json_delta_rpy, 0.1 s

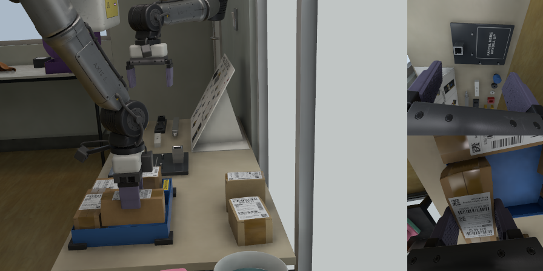R 175 -519 96, 0 0 -100, 0 100 0, 54. L 198 -139 268, 0 -3 -100, -99 15 0, 94. Base. Camera 319 -1421 496, 1 96 -29, 100 -3 -5

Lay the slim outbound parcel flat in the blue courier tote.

{"right": {"position": {"x": 0.0, "y": 0.1, "z": -5.2}, "grip": 0.53}}
